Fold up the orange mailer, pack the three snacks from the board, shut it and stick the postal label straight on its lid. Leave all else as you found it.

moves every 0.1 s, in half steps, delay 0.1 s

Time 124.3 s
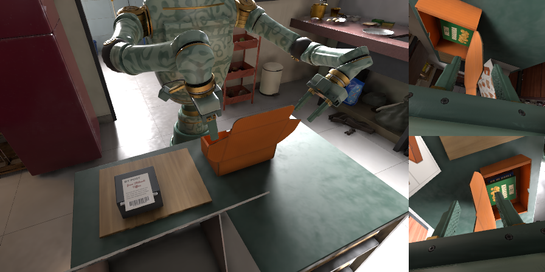C538 R503589371516598513466493594051e438550411 L578599403434571476541507409052e600573489

R511590509 L443558480
R507582518 L443552488
R499550522 L460530501
R492518527498500500468 L477510514500500498461
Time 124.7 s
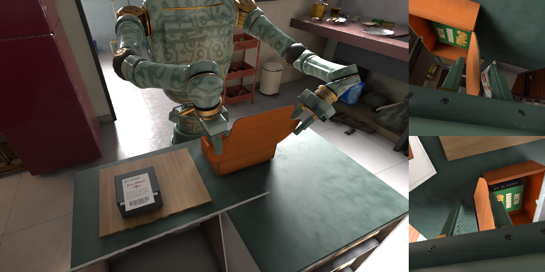C538 R506605373514598512462494592040e443558412 L567610399433570477538505407040e593577484

R488498529 L487498521
R488494531 L489496523
R491498521 L493498516
hold
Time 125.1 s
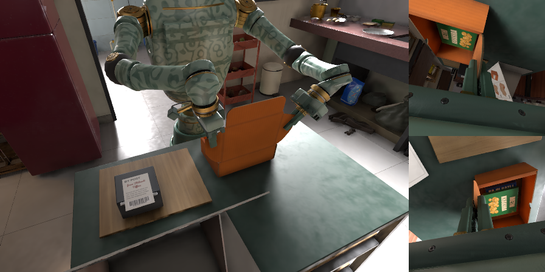C538 R504606378514598511462495592005e437561412 L564610403433571477538505407003e594580487

hold
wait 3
R500498502 L502498502
R502498502
hold
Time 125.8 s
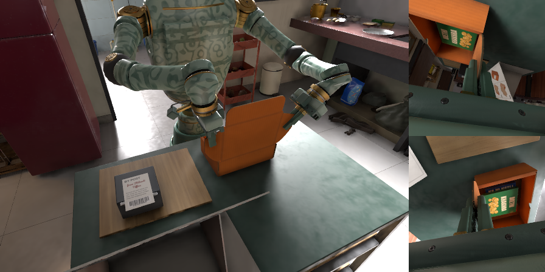C538 R504606379514598512462494592005e436561412 L564610403433571477537505407003e595580488

R500498502
hold
R498498502500502500500 L500498502500498500500
R499498508500524500500 L498498506500478498500
R497498516498550502500 L495496512500452496500
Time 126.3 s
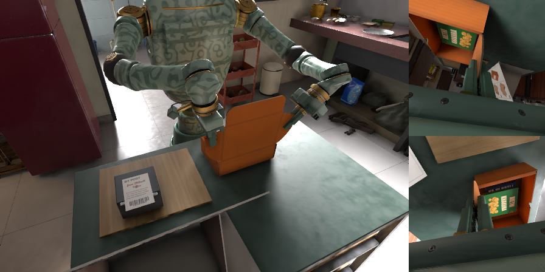C538 R504606379514598511464494593005e436561412 L564610403434571476539505408003e595580488

R495496522498566502500 L491496517500436496500
R497496522498570502500 L489496515502432496500
R501498520498568502500 L487498511502434496500
R503498518498568504500 L487498509502434496500
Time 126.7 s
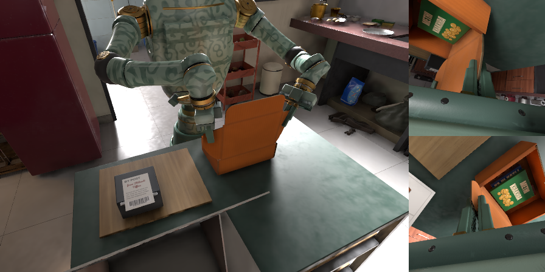C538 R503605382516599504504495600006e430560412 L563609406450572452572504431003e601586503

R507496520500570504500 L482498507502434498500e493520514
R509496519498570502500 L482498505502436496500e480526497
R511498517498570502500 L482498503502436496500e469528480
R513498515498570502500 L482498501502434496500
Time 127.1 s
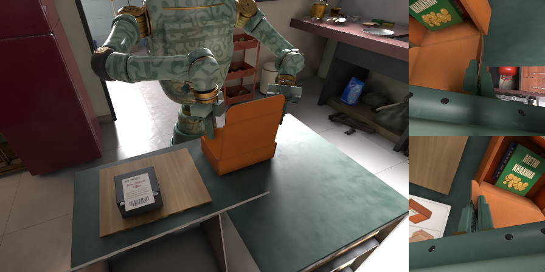C538 R504605387512599495557497582006e428557411 L560609408483574434598503478003e600590507

R515498513498570502500 L482498499500434496500
R517498513498568502500 L482496499498434496500
R511504521486556493500 L482502507484444493500
R502512530467542484500 L481508517465460488500
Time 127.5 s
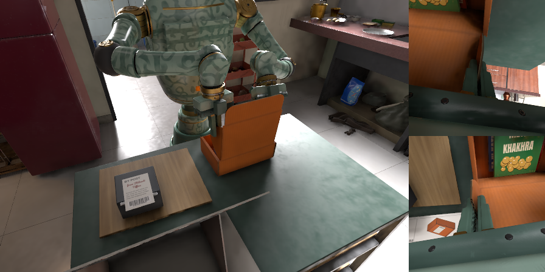C538 R507605389507599488589499545005e432552411 L557609408517573434597501525003e590596499

R491522543452528477500e456522503 L480516529451474481500
R487526547444518476500e462538506 L478518535442484478500e494532559
R487532545440508474500 L482526533438492474500e504522558
R488536539438502474500 L484530531438498474500e503516550
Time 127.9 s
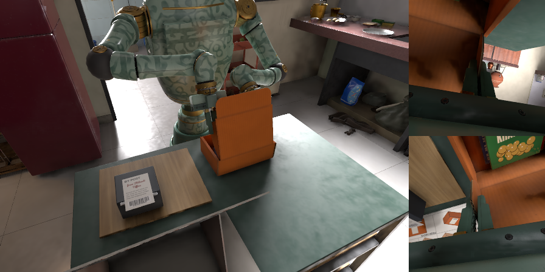C538 R505610397517586453596497528005e425556411 L553613414537542417591503542003e584605507

R490530531453498479500 L488526525455502479500
R495516518471498488517 L491516515473502486500
R496504506484494499500 L496508506
R494498504492488507500 L498506502498500498500
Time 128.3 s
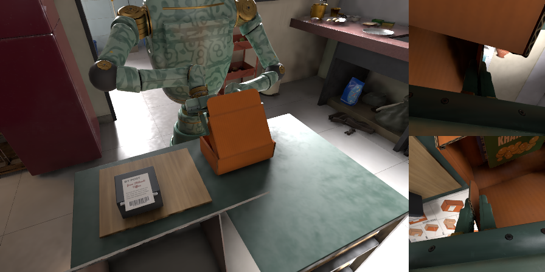C538 R504615403527566430595493530022e423566414 L552617417540511409591504541003e585607514

R484474525497490508500
R475446554500496506538e500482494
R480430555507492518500e511458487
R487430539516484533500
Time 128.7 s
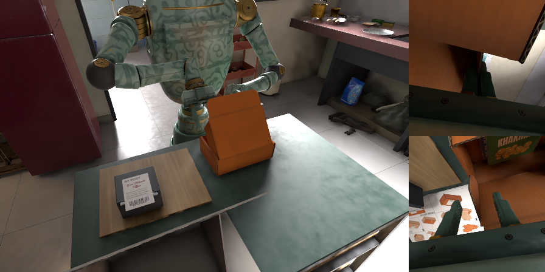C538 R500608410528567431593499537060e421565414 L552618418541511409591503541003e584607514

R497430516515466539500
R502432504508452534500
R504452498503460520500
R502478498503482508500
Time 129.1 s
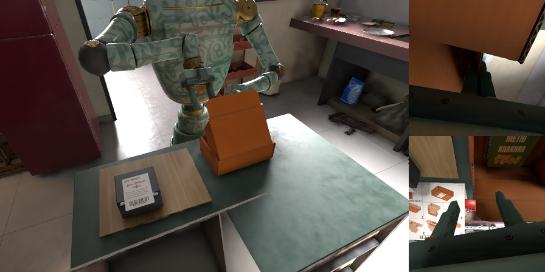C538 R499594413527578443579517559060e421552411 L552618418541511409591503541003e584607514

hold
R500500500
hold
hold
R502472498505480520500 L498498502498498500500
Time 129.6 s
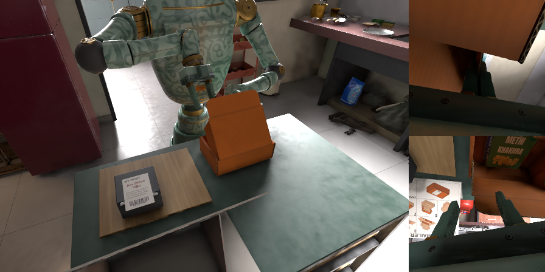C538 R500593413528579445576517563060e419550411 L552618418541511409591503541003e584607514

R504446494511460539500 L498498500
R503432492513450545500
R507436491513448543512e524450500
R527456482513444539500e538480498 L500498502496500498500
